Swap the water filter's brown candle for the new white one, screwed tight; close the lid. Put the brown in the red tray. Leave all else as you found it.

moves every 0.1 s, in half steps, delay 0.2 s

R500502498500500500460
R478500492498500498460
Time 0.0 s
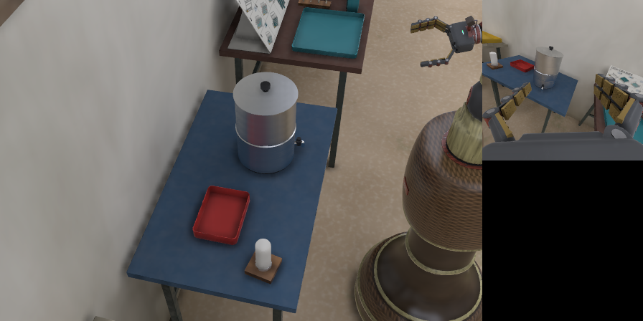C548 R635786627402518495490467594132e687679590

R444500483494500494460
R408500473492502490500
R384500467488502486460
R374500463488502486460
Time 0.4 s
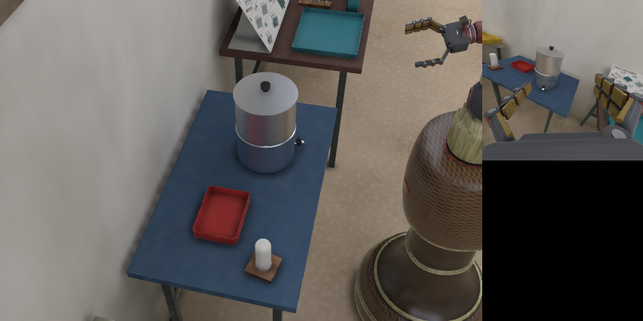C548 R625786625403522495489471595126e681676588

R372500463486504486460
R374500463486504484461
R374498463486504482500
R372500461486506482500
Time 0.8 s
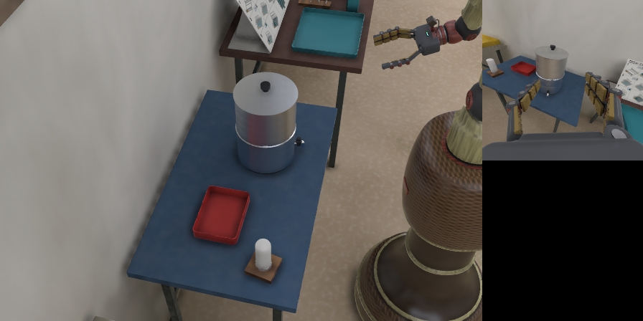C548 R600786618405532494488482598090e665670579

R374504459484506480500
R376504457486506480500
R376500459490504484500
R374500457492504486500
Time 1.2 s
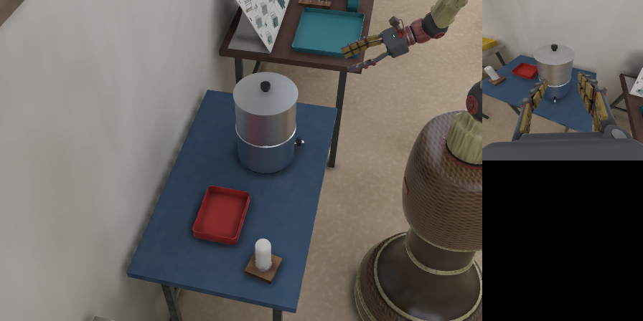C548 R574786610411545493489494599070e654665568

R374500459496504488500
R374500459498502488500
R376500461498502490500
R382498463498502492500
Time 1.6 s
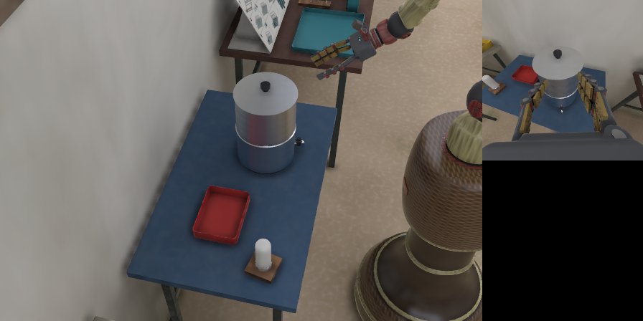C548 R548787602416553493491498600070e644664562

R392500465500502492500
R412496471500500494500
R436498479500500496500
R464500488
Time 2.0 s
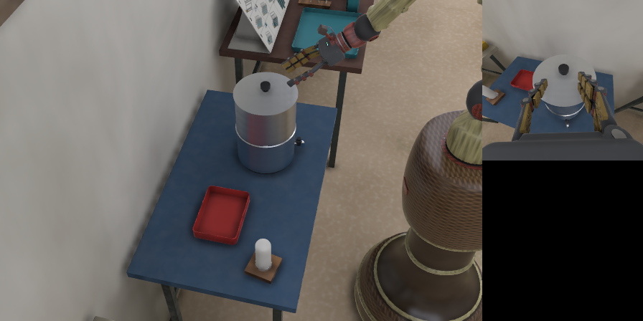C548 R526786595419558493491500600070e634665561

R486500496
hold
hold
hold
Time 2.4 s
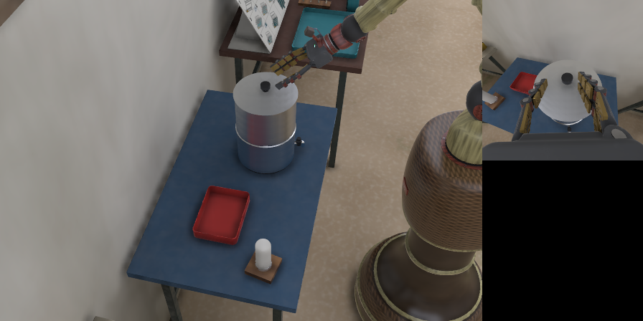C548 R521786594420559493491500600070e632666560

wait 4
R494512508500500500495
R482524518500500500480
R468536516
R460538506500502500476
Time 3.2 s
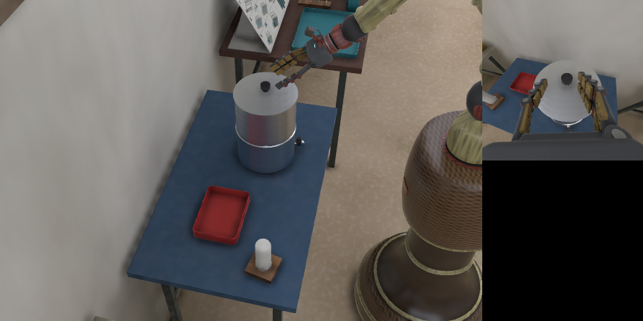C548 R520788595419559493491500600070e629668563

R466532498
R476522496500500500460
hold
R498504498
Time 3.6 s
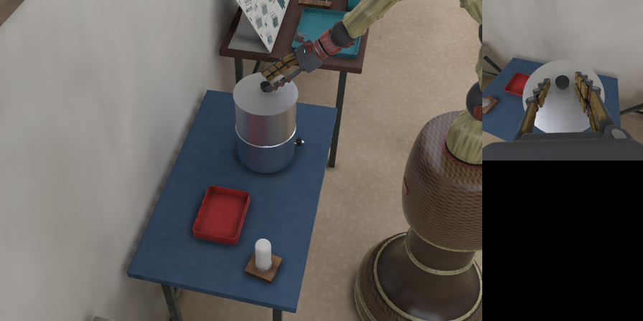C548 R512795597420559493492500600048e622672566

hold
hold
hold
R502496500
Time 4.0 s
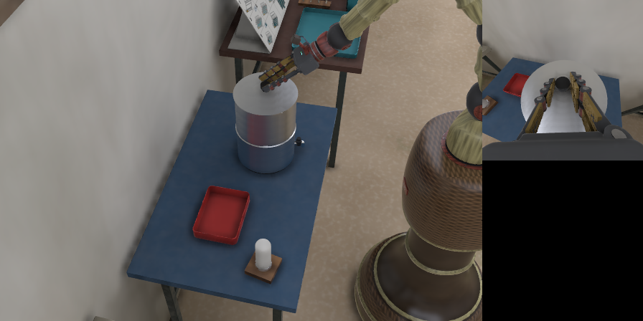C548 R512795596420559493491500600033e621673566

R500468506500502502500
R496440520500504502500
R481438560500510500500
R469464600500514500500
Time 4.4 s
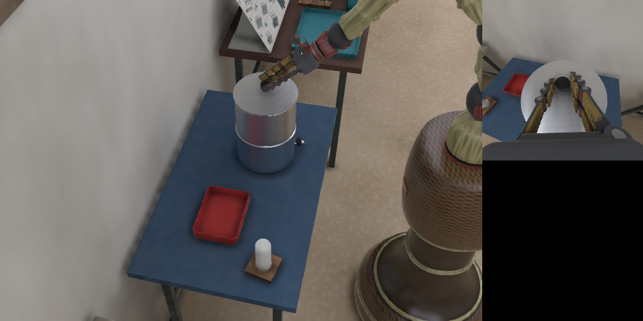C548 R511792597419559494492500600033e624670565

R457484626500516500500
R457490632502514502500
R457492630502512502500
R457498626502508502500
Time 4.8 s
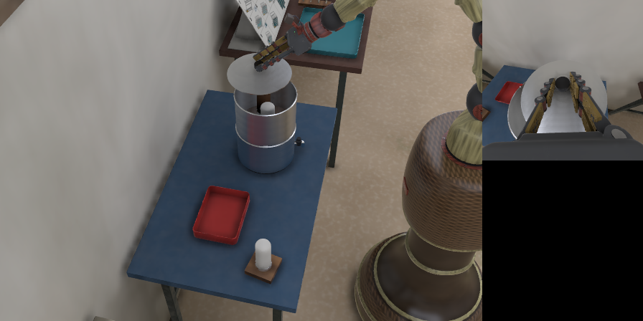C548 R503785621420560501502500600033e619673573

R453512622
R453530614
R457566590
R465598564
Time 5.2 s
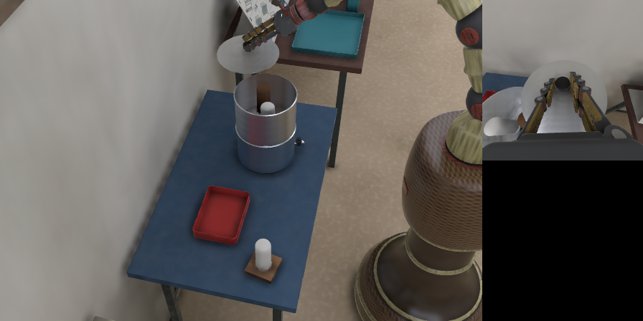C548 R494786643420560504505500600033e610684587

R474622536
R480628520
R484634506
R486634498500500502500
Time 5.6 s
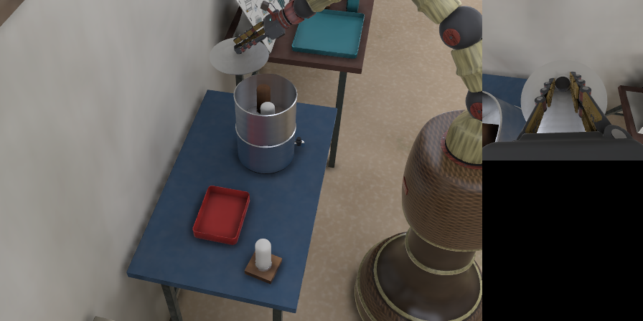C548 R487806656420559504505500600033e601701598

R490636492
R492636490
R492636486
R494632482502500500500
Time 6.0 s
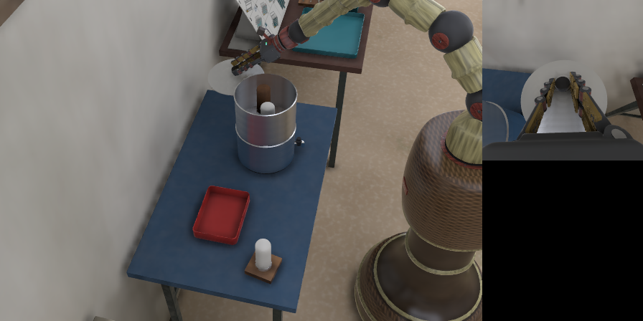C548 R484837656419559504505500600033e593721604

R496618484
R498600488
R500576492
R502554494
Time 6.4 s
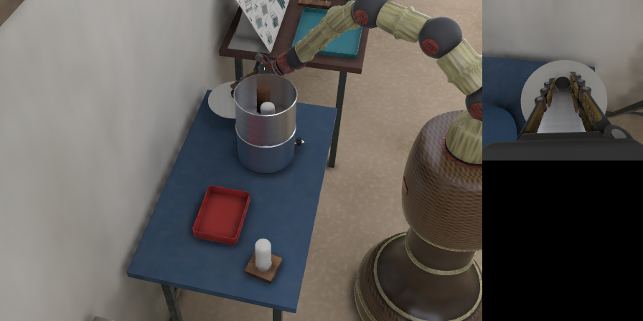C548 R482861654419559504504500600033e588740607

R502526496
hold
Re494502508
R504504496
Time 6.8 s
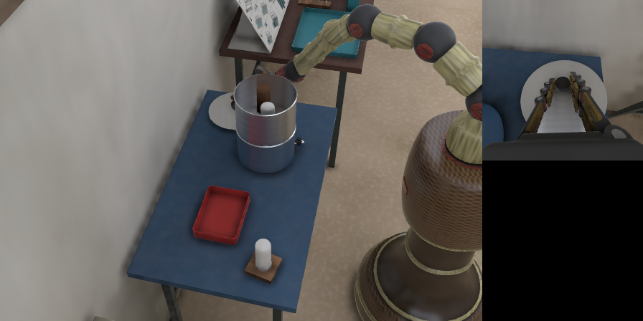C548 R482868653419559504505500600033e587746607

hold
R504506496500498500527
hold
hold
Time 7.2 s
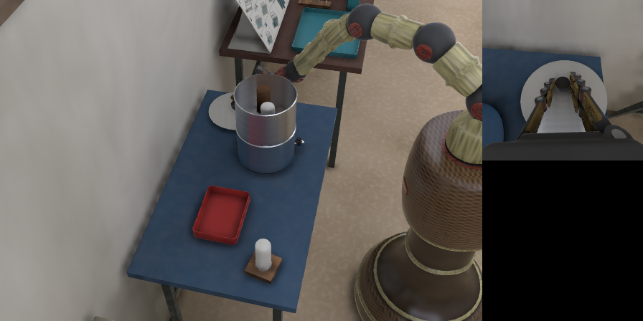C548 R482868653419558504505500600033e587746608

R504506496500500498500
hold
hold
R504504498
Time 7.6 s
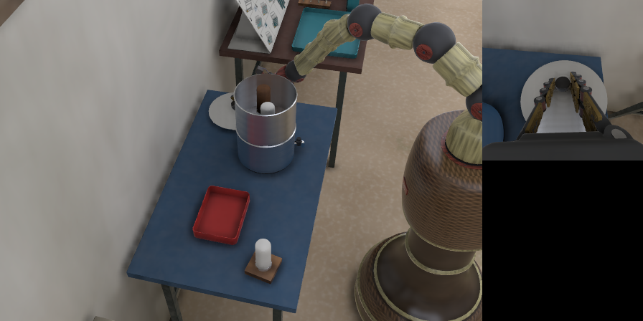C548 R482868653419559504504500600040e587746608

hold
R506498498
R516474498
R528442496500500496500
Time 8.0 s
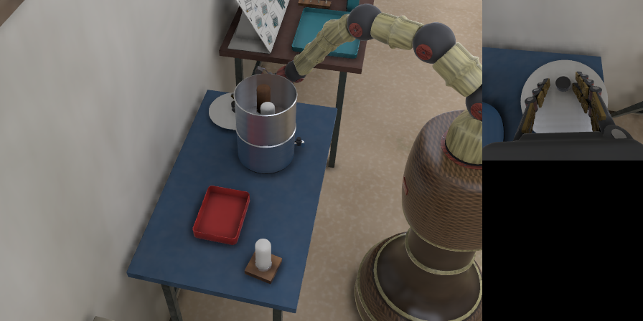C548 R482868653419559504504500600059e587746608

R532404494498498486500
R532390490496496474500
R524386490496496468500
R522398488498496466500
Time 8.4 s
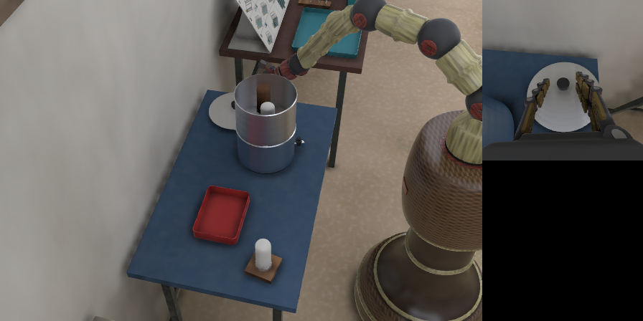C548 R488852652424565502503501600060e591728606

R520400486498496468500
R520400484498496468500
R522396480498496468500
R522392472500496466500
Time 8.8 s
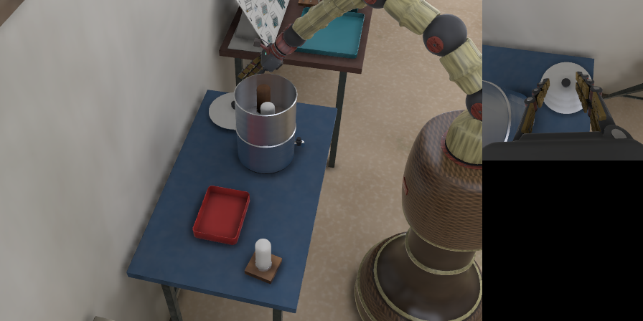C548 R492834651438579500502501600060e593708599

R524384466502498464500
R524382456502498464500
R525388446502500468500
R527400430502502470500
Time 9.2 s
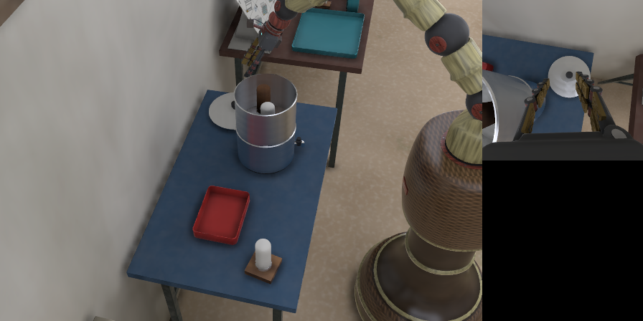C548 R496810644460592499500501600060e596694590

R529418412500504470500
R535450396498508466500
R537482388498510466500
R537512396496512468500
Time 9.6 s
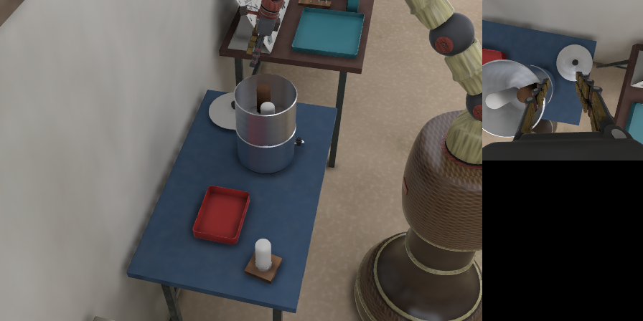C548 R501794631477597501502500600060e598684578

R531526414496512474500
R525530438498510482500
R516524456498506488500
R512512476
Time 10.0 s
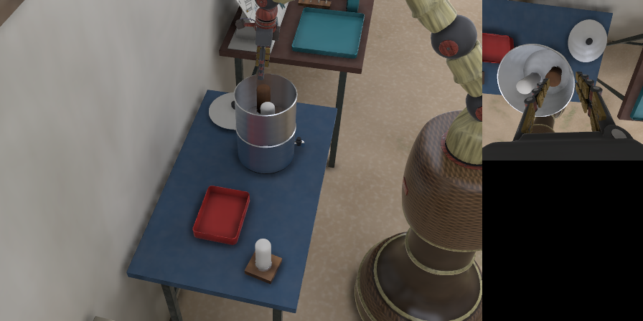C548 R508797611497600501511500599060e595683570

hold
hold
hold
R494524498
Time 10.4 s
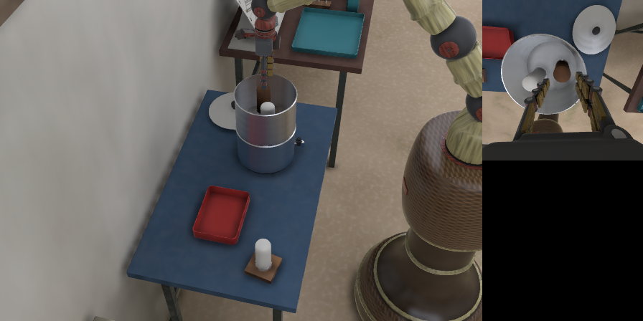C548 R509798608500600500512500599060e595683569

R490548498
R492566498
R498562500
R502552500500502500497
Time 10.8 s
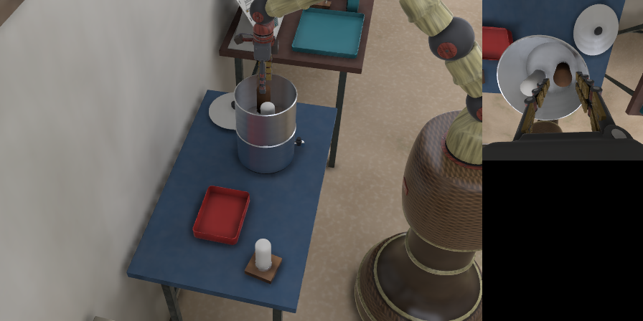C548 R507806608500600500512500599060e591687570

R504540498
R502520498
hold
hold
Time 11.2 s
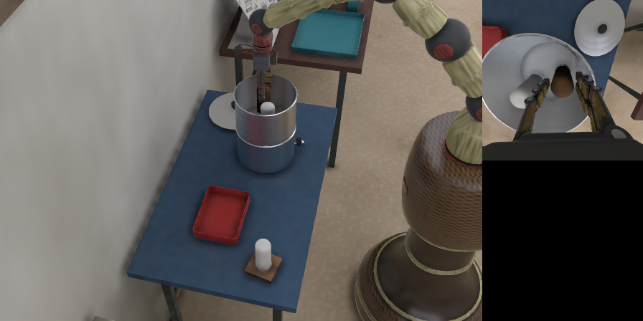C548 R507814608501600500513500599060e588691572

R502500500502500502477
hold
R502500498500500500500
hold
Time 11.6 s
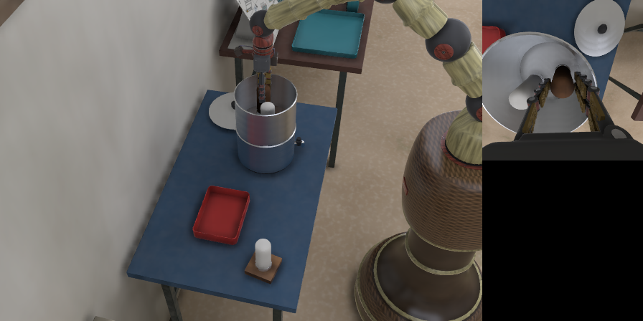C548 R507815608500600500513500599047e589690571

hold
hold
R502500500500494500500
R502500500500462500500
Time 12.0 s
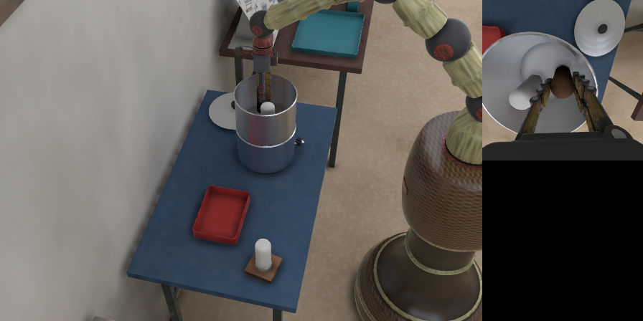C548 R507815608500600500513500599046e588690571

R502500500500426500500
R502500500500400500500
R502500500500390500500
R502500500500386500500
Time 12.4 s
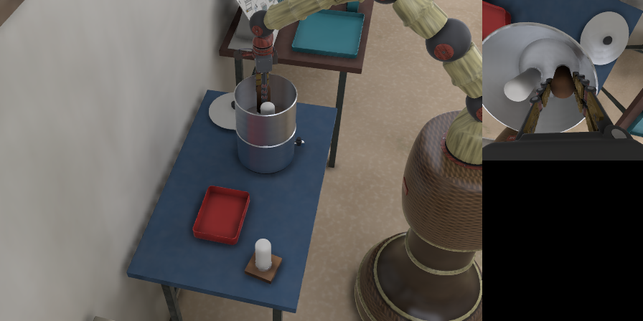C548 R507815608500600500472500596046e588691571

R502500500500386500500
R502500500500386500500
R502500500500388500500
R500500500500388500500
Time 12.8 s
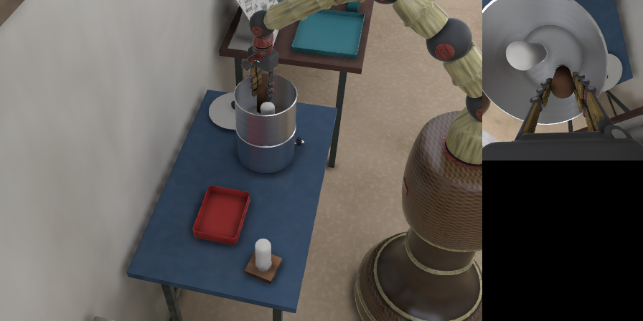C548 R508814608500600500412500547046e589691571

R500500500500388500500
R500500500500386500500
R500500500500386500500
R500500500500386500500
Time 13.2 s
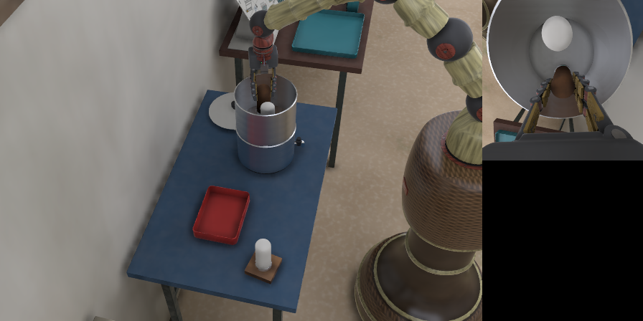C548 R508814608500600500404500471046e589691571

R500500500500388500500
R500500500500388500500
R500500500500388500500
R500500500500386500500
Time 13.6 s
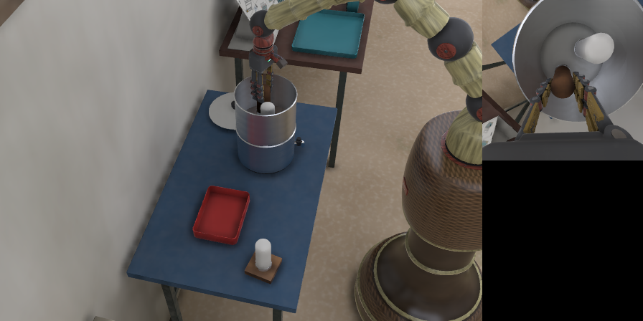C548 R508814608500600500453500412046e589691571

R500500500500386500500
R500500500500386500500
R500500498500388500500
R500500498500388500500
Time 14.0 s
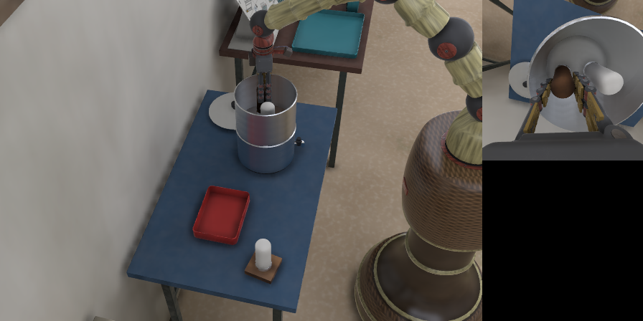C548 R508814608500600500538500408046e589691571

R500500498500388500500
R500500498500386500500
R500500498500386500500
R500500498500386500500
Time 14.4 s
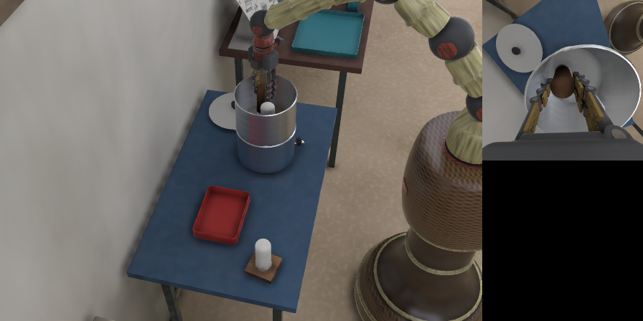C548 R508814608500600500588500453046e589691571

R500500498500388500500
R500500498500388500500
R502500498500392500500
R502500498500402500500
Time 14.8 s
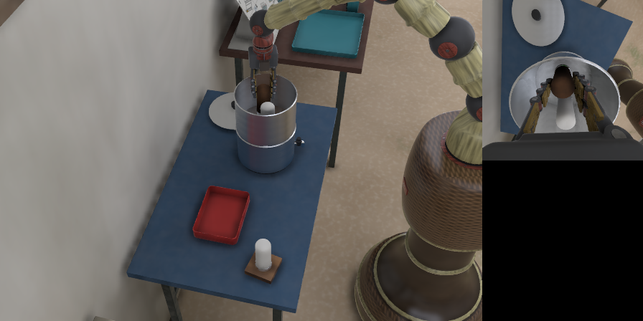C548 R508814608500600500596500530046e589691571

R502500498500420500500
R502500498500452500500
hold
hold
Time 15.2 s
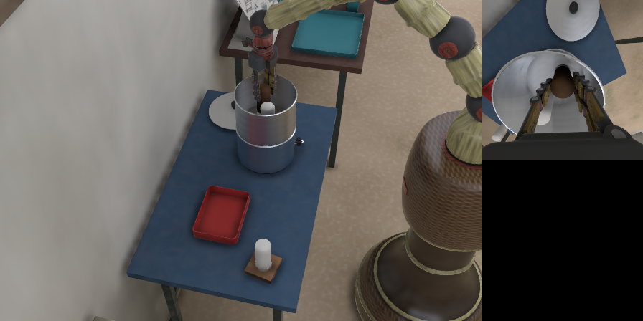C548 R507814608500600500565500576046e589691571

hold
R502500498500500500511
hold
hold
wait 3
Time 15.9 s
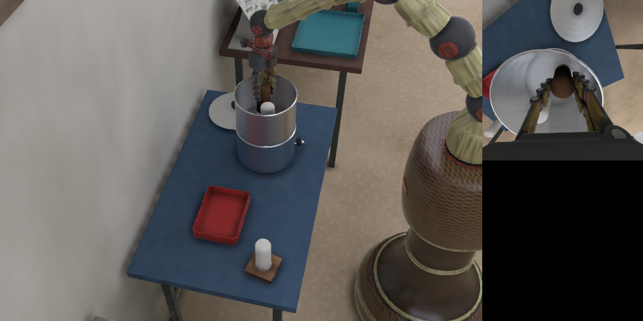C548 R507814608500600500565500576049e589691571

hold
hold
R502500500500520500500
R502500500500554500500
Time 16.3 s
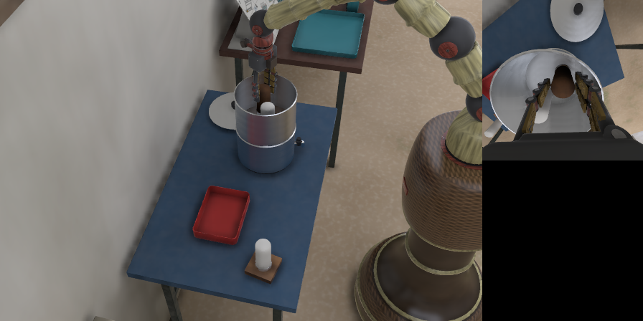C548 R507814608500600500565500576057e589691571

R502500498500586500500
R502500498500602500500
R502500498500606500500
R502500498500608500500
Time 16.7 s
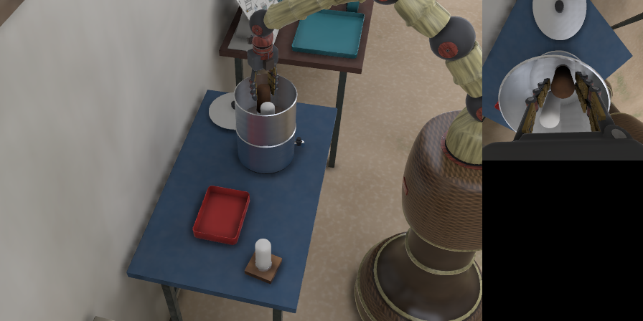C548 R507814608500600500594500534057e589691571

R502500498500610500500
R502500498500610500500
R502500500500608500500
R502500500500608500500
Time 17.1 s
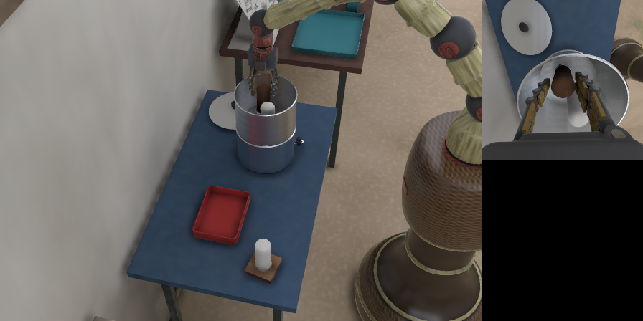C548 R507814608500600500591500460057e589691571

R502500498500608500500
R502500498500610500500
R502500498500610500500
R502500500500608500500
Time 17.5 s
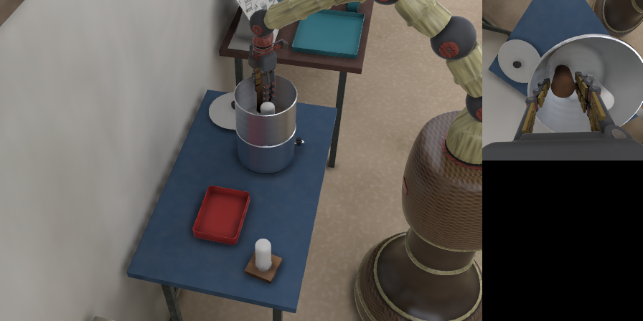C548 R507814608500600500538500407057e589691571

R502500498500608500500
R502500498500608500500
R502500498500610500500
R502500500500610500500
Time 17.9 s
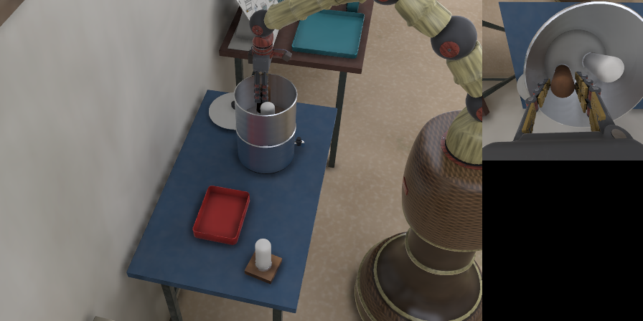C548 R507814608500600500463500407057e589691571

R502498500500608500500
R502500498500608500500
R502500498500610500500
R504500498500610500500
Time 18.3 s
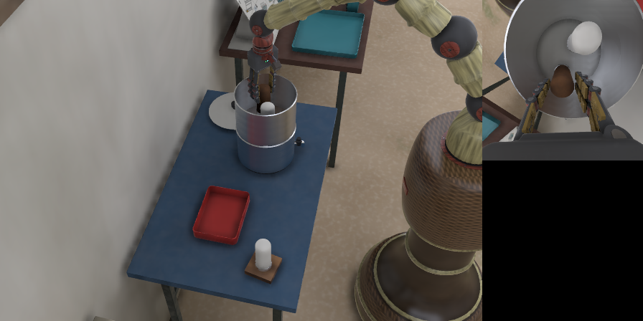C548 R507814608500600500409500459057e589691571

R504500498500602500500
R504500498500592500500
R502502498500568500477
R502500498500534500500
